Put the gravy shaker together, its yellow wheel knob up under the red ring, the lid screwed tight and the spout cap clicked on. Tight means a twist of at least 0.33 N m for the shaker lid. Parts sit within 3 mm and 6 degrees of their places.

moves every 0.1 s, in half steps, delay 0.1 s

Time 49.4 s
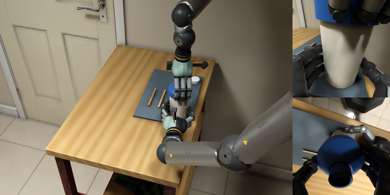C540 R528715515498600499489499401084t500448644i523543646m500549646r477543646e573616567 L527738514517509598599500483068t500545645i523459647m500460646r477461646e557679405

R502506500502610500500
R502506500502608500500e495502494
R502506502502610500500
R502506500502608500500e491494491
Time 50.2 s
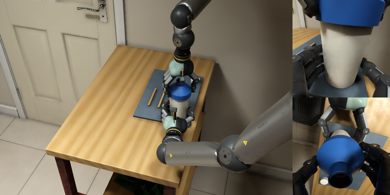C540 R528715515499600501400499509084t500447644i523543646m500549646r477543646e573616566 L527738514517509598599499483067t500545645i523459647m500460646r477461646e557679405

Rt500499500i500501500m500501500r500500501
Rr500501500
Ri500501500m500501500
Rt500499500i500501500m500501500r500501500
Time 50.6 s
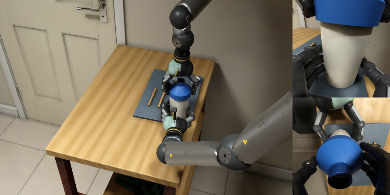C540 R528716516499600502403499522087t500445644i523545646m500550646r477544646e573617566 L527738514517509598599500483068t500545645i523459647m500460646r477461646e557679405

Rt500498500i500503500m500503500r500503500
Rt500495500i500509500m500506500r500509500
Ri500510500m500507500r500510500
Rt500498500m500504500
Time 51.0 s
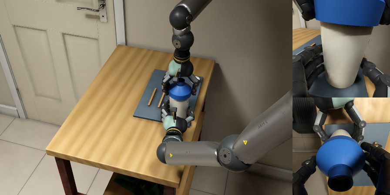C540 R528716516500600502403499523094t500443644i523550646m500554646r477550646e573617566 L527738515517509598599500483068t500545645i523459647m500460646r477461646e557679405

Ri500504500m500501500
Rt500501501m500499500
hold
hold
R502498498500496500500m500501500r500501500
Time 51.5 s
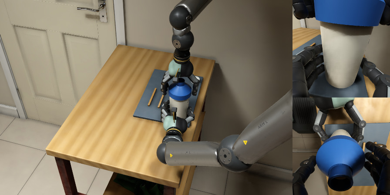C540 R528716516500600502403499523096t500442645i523556646m500556646r477555646e573617566 L527738514517509598599500483068t500545645i523459647m500460646r477461646e557679405

R502498498500472500500t500498500i500502500m500502500r500503500
R500498498498442500500
R500498498498418500500e496482500
R502498498500406500500
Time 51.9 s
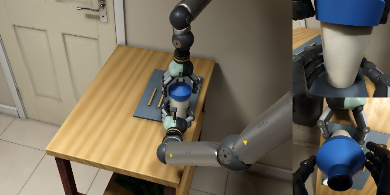C540 R528716516499600501401500484099t500441645i523557646m500558646r477558647e572615566 L527738514517509598599500483068t500545645i523459647m500460646r477461646e557679405

R502498496500402502500
R502498496498402500500e494480498
R502498498500400500500
R502498498500400500500
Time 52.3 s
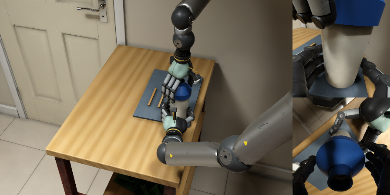C540 R528716515498600500439499421099t500441645i523557646m500558646r477558646e571611566 L527738514517509598599500483068t500545645i523459647m500460646r477461646e558680404

R504498496500400500500e493478493
R502496496498400500500
R504498498498400500500
R504498500500400500500e491478491
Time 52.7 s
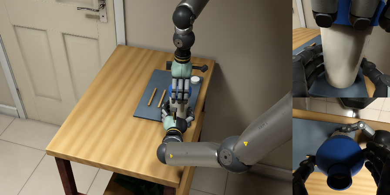C540 R528716515499600499510499400099t500441645i523557646m500558646r477558646e570606565 L527738514517509598599500483068t500545645i523459647m500460646r477461646e558680404

R504498500500400500500
R502498498500400500500
R502498498500398500500e489478487
R502498498498400500500
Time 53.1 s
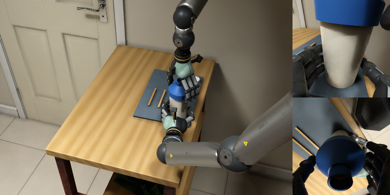C540 R529716515500600498576499435099t500441645i523557646m500558646r477558646e568601563 L527738514517509598599500483068t500545645i523459647m500460646r477461646e558680404

R502498500498400500500
R502498500500400500500e493490491
R502498500500400500500
R502498500500400500500e496502496
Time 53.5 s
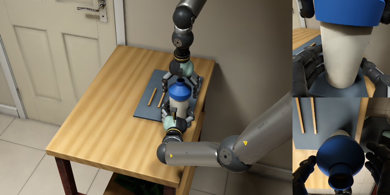C540 R529716515501600498600499505099t500441645i523557646m500558646r477558646e567598560 L527738514517509598599500483068t500545645i523459647m500460646r477461646e557679405

R502498500500400500500
R504500500500400500500e496506496
R500498498498400500500
R502498500498402500500t500503500i500498500m500498500r500498500e495500492
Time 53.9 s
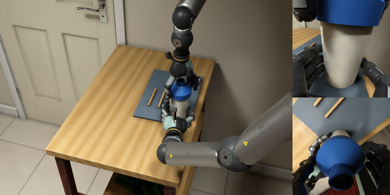C540 R529716516502600500569499572099t500441645i523557646m500558646r477558646e566598560 L527738514517509598599500483068t500545645i523459647m500460646r477461646e558680404

R500498500500412502500t500504500
R502498500500428500500t500507501i500496501m500497501r500497501e500506502
R502498498500460500500t500502500i500496500m500497500r500497500
R502500500500486500500t500502500i500494500m500495500r500495500
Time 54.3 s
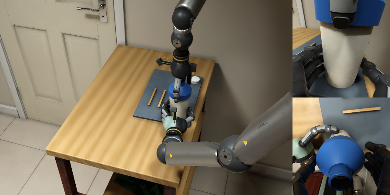C540 R529716516502600500524499597092t500445645i523554647m500555647r477555647e566598560 L527738514517509598599500483067t500545645i523459647m500460646r477461646e557679405

Ri500495500
Rt500502500i500494500m500495500r500495500
Rt500503500i500494500m500495500r500495500
Rt500498500i500495500m500495500r500495500
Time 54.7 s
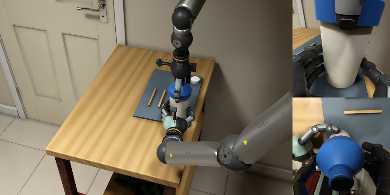C540 R528716516502600500523499597087t500446645i523547646m500550647r477549647e566598560 L527738514517509598599500483067t500545645i523459647m500460646r477461646e557679405

Ri500495500m500500501r500495500
Ri500495500m500501500r500495500
Ri500495500m500501500r500495500
Ri500499500r500495500
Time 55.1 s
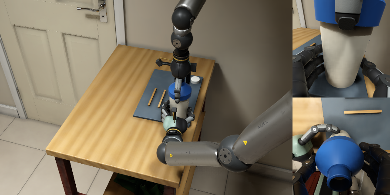C540 R528716516502600501523499597089t500443645i523542646m500550647r477543647e566598560 L527738514517509598599500483068t500545645i523459647m500460646r477461646e557679405

Rr500495500
Rt500507500i500499500m500499500r500499500
R502498498t500513500i500495500m500496500r500497500
Rt500518500i500492500m500493500r500494500
Rt500518499i500490499m500493500r500491499 Li500515497m500515499
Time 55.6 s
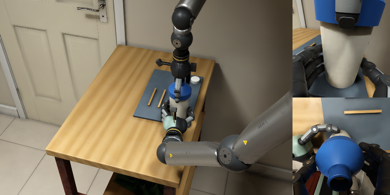C540 R528716516502600500523499597084t500447645i523543647m500549647r477543647e566598560 L527738514517509598599500483067t500545645i523459647m500460646r477461646e557679405

Rt500518499i500488499m500492500r500489499
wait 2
R502498498500532500500t500517500m500492500
R504498498500566500500
R504498498500590500500
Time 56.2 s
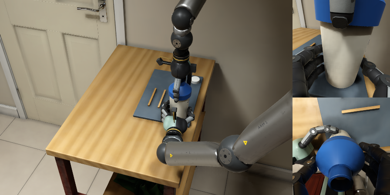C540 R529716516502600500545499589084t500447645i523543646m500549647r477543647e567600561 L527738514517509598599500483067t500545645i523459646m500460647r477461646e557679405

R504498498500602500500
R502498498502608500500
R502498496502608500500
R502498496500608500500
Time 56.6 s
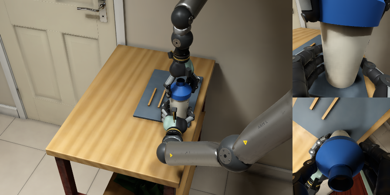C540 R529716516502600499595499530084t500447645i523543647m500549647r477543647e570606564 L527738514517509598599500483067t500545645i523459646m500460647r477461646e557679405

R502500496500608500500
R502500498502610500500e506522504
R502498498502608500500
R500498496502608500500
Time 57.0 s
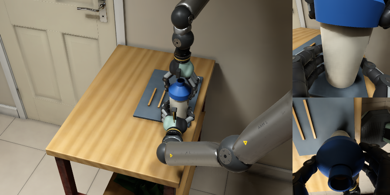C540 R529716515500600498587499451084t500447645i523543647m500549647r477543647e572612566 L527738515517509598599500483067t500545645i523459646m500460647r477461646e557680405

R500500498502608500500
R500500498500610500500
R502498498500608500500e504518500
R502498498502610500500
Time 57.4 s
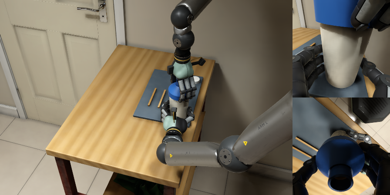C540 R528717515499600498524498403084t500447645i523543647m500549647r477543647e574617567 L527738514517509598599500483067t500545645i523459646m500460647r477461646e557680405

R500498498502608500500e495502494
R500500500502608500500e494496496
R500498500502608500500e493496493
R502500500502608500500e493496493
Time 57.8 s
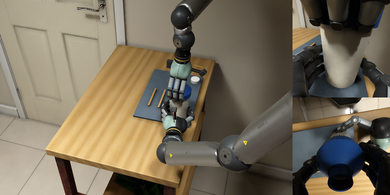C540 R528717515498600500445499416084t500447645i523543646m500549647r477543647e573617567 L527738515517509598599499483067t500545645i523459646m500460647r477461646e558680405

R502498500502606500500
R502498500502594500500e493494493
R502500500500578500500
R500498498500548500500
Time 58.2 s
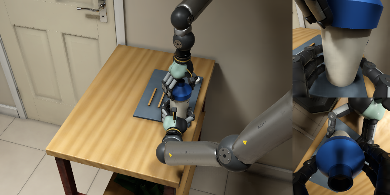C540 R528717516498600501405499470084t500447645i523542647m500548647r477543647e573616566 L527738514518509598598499482066t500544645i523459646m500460647r477461647e557679405

hold
R500500498500506500500
hold
Rt500517500i500495500r500495500
Rt500511502i500499501m500497501r500499501
Rt500501504i500524501m500508503r500524501
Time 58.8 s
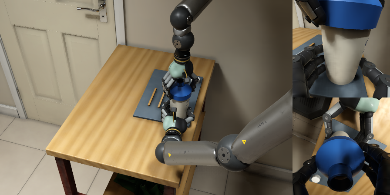C540 R528717516499600501403499476084t500447645i523543647m500548647r477544647e573617566 L527738514519509598598500481066t500544644i523460646m500460647r477462646e556679405

Rt500485503i500544493m500515502r500547491
Rt500480500i500551484m500522499r500548485
Rt500482498i500537482r500531485
Rt500490498i500518488m500510498r500515490
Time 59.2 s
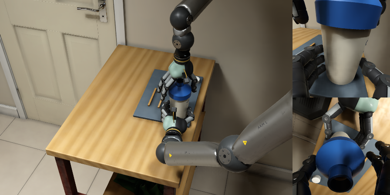C540 R528717516499600501403499478116t500433647i523590639m500568648r477589638e573617566 L527738514517509598598500482066t500544644i523460646m500461647r477462646e557680405

Rt500494498i500508493r500507495
Rt500495498i500504497r500504497
R502494498t500497499r500503498 Lt500481498i500510499m500511498r500510499
R502476498r500503498e492470497 Lt500494500i500504500m500504500r500503500
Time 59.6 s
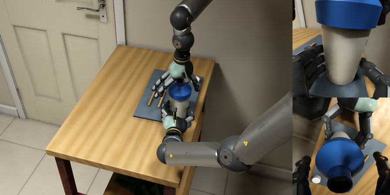C540 R528717516499600501402499478126t500425645i523603629m500574647r477599631e573617566 L527738514517509598599500483066t500544644i523460646m500461647r477462646e558680404

R502456498r500503498e494450501 Lt500501500i500499500m500499500r500499500
R500444498e496448502
R502440498e496442500 Li500499500m500499500r500499500e496500502
R502444498500496500500e496444496 Lt500501500i500499500m500499500r500499500
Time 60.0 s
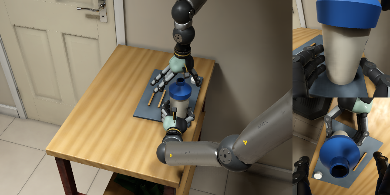C540 R528708516498600501402499478126t500424645i523603629m500574647r477603629e572605567 L527738514517509598599500483069t500546645i523458646m500459647r477461646e557679405

R502450500502486500500t500502500m500499500e497452494 L502496496t500502500i500497500m500497500r500497500
R504460504504468500500t500506500m500495500e500462498 L498494480t500506500i500493500m500492500r500491500
R505472506506450500500t500508500m500492500e500470498 L495494461t500509500i500491500m500490499r500488500
R509484509508428501500t500510500m500490500e499476494 L492494447t500511500i500489500m500489499r500487500
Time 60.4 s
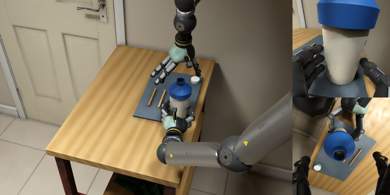C540 R528698516498600503408499462124t500428645i523603629m500570647r477603629e572596567 L526738512517509598599500483077t500549645i523454646m500454647r477455646e558680401

R509492511512410499500t500510499m500490499e498478496 L491490443t500512500i500489500m500489499r500488500
R511498511514404497500t500509499m500490499e495480492 L489486441t500509500i500491500m500491500r500491500
R509498511514404497500t500507500m500490500e497480494 L484480447t500505500m500494500
R509500513514406495500t500506500m500490500e495480490 L478472446
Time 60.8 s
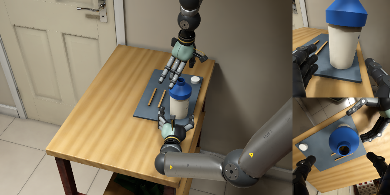C540 R530697519494599510451506413099t500439645i523603629m500557646r477603629e572591566 L523735500517509598599500483101t500561645i523442646m500442647r477441647e559681390

R511500515515406493500t500506500m500489500e495478488 L470464447
R509498513517406491500t500507500m500488500 L472466455
R509498513517406491500t500508500m500488500 L480474470
R511498513519406490500t500509500m500495500 L491486485
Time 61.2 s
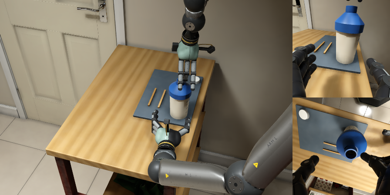C540 R532697522490598516521518404080t500446645i523603629m500544647r477603629e571587564 L517729489517509598599500483104t500562645i523441646m500440647r477440647e558679382

R511498515521406488500t500509500m500495500e491480483
R511498515521406486500t500509500m500496500e490478479
R511498513521408484500t500509500e493482485
R511498513522406482500t500504500m500499500e493488485
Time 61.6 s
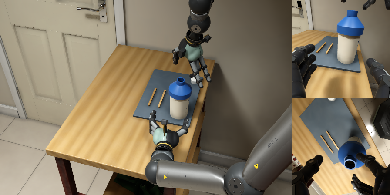C540 R533697526486596523580525445064t500455645i523603629m500537647r477603629e570582560 L517728488517509598599500483104t500562645i523441646m500440647r477440647e558679382

R511500515524408480500i500499501m500493499r500499501e496506498
R511500515524410478500i500499500m500499500 L502496500
R513506517524416478500t500504499m500501500
R516514525522430482500t500505499m500496499
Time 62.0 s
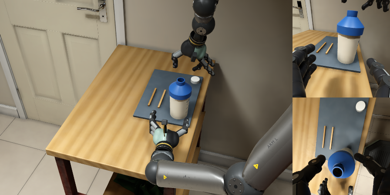C540 R535697529483594529598514513058t500458645i523601631m500534646r477602630e569582559 L517728488517509598599500483104t500562645i523441646m500440647r477440647e558679382

R521524534515444485500t500501500i500503497m500502500r500500499e512528525
R528536547511460489500t500501500m500501500e524546544
R533548559506476495500t500501500i500504496m500503501r500501499e537564557
R537560565504490498500e554574569
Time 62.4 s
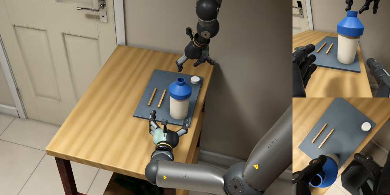C540 R539704538480592533587501549056t500461645i523599633m500535646r477599632e574590568 L516728488517509598599500483104t500562645i523441646m500440647r477440647e558679382

R538564569r500503498e570584572
R540566572500500500500r500503497e590590572
R538564569r500502498e597582564
R540566570i500506494e596568552
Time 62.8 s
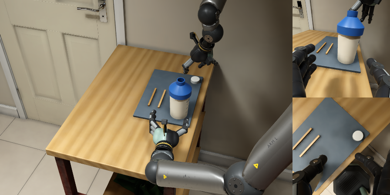C540 R547718553480592533586500552056t500462645i523598633m500536647r477602630e592609583 L517728489517509598599500483104t500562645i523441646m500440647r477440647e558679382

R537562567e579544535
R530550555e560530521
R521534536i500504496e547522516
R511516517e527514508
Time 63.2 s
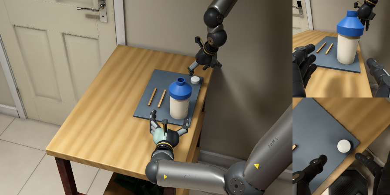C540 R554731567480592533586500551056t500462645i523599632m500536647r477603629e606616588 L517728489517509598599500483104t500562645i523441646m500440647r477440647e558679382

R504502502e510506503
hold
hold
Ri500504496
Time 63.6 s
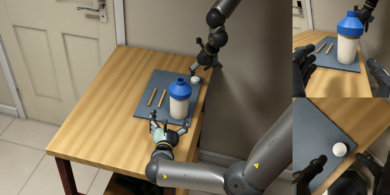C540 R554732568480592533586500551056t500462645i523598633m500536647r477603629e608617589 L517728489517509598599500483104t500562645i523441646m500440647r477440647e558679382

hold
R500506502
R493520509
R491530513i500504496
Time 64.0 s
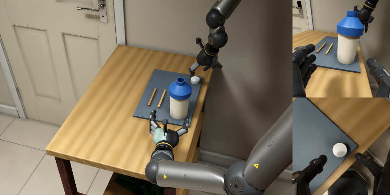C540 R554734569480592533586500551056t500462645i523598633m500536647r477603629e608618589 L517728489517509598599500483104t500562645i523441646m500440647r477440647e558679382

R493534509
R496532506t500503500m500496500
R500530500m500495499
R502524498t500511499i500502498m500484497r500496503
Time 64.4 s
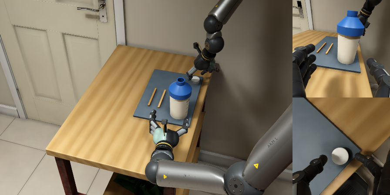C540 R552742571480592533586500551052t500463645i523598633m500533647r477603629e606622587 L517728489517509598599500483104t500562645i523441646m500440647r477440647e558679382

R502520498t500502500i500505496m500499500r500501500
R500512498t500501500r500501499
hold
hold
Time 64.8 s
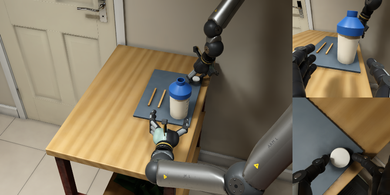C540 R552745571480592533586500551047t500467645i523601630m500532647r477602629e605623586 L517728489517509598599500483104t500562645i523441646m500440647r477440647e558679382

R502498498t500501500m500498500
Rt500504500m500495500
hold
Rt500505500m500495500
Rt500505500m500495500
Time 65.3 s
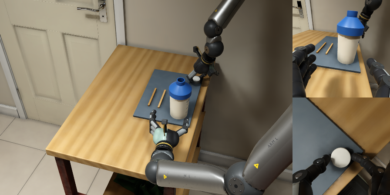C540 R552745571480592533586500551038t500471645i523602630m500527647r477602629e605623586 L517728489517509598599500483104t500562645i523441646m500440647r477440647e558679382

Rt500500501m500499500
Rt500508498i500499500m500486496r500498502
Rt500517495i500497503m500473490r500495505
Rt500524491i500494505m500466484r500494505
Ri500493505m500468485r500494505
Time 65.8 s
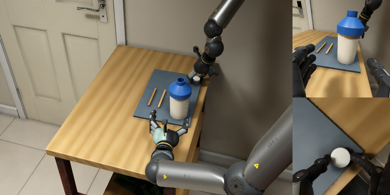C540 R552745571480592533586500551034t500472645i523598634m500524646r477599633e605623586 L517728489517509598599500483104t500562645i523441646m500440647r477440647e558679382

Rt500525491i500493505m500467485r500494505
Rt500524491i500493505r500493505
Ri500493504r500493505
R502494498
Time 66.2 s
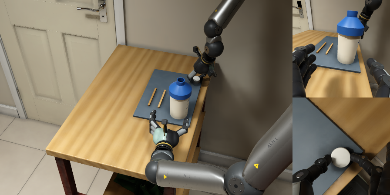C540 R552745571480592533586500551034t500472644i523589640m500524646r477591639e605623586 L517728489517509598599500483104t500562645i523441646m500440647r477440647e558679382

R500476498i500495503r500495503
R499454494500498500500i500494503
R494440479500490498500
R489432463500482498500r500497502
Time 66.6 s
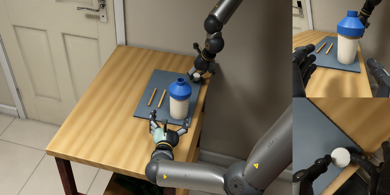C540 R552737569479592532584500554034t500472644i523582644m500524646r477586641e607619588 L517728489517509598599500483104t500562645i523441646m500440647r477440647e558679382

R482426446498474498500i500497501r500497502
R477420434498470498500e480464498
R476420430498468498500i500497501r500499500e470460494
R474420430498466498500
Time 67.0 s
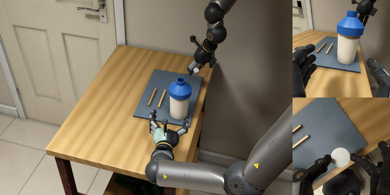C540 R547720556474593526570500571034t500472644i523578645m500524646r477583643e604612588 L517728489517509598599500483104t500562645i523441646m500440647r477440647e558679382

R476420432498466498500
R476420430500466500500r500498501
R476428428500466502500r500496502
R472438423500466502500
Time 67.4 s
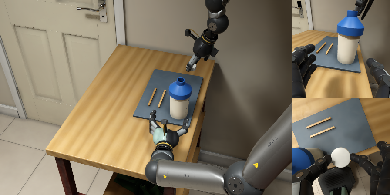C540 R541703541467593518549500587034t500472644i523577645m500524646r477582644e598604586 L517728489517509598599500483104t500562645i523441646m500440647r477440647e558679382

R471454417500468502500e442470469
R471468415502468502500e435480462
R474482426502474502500e445494465
R482492446500482502500e460498475
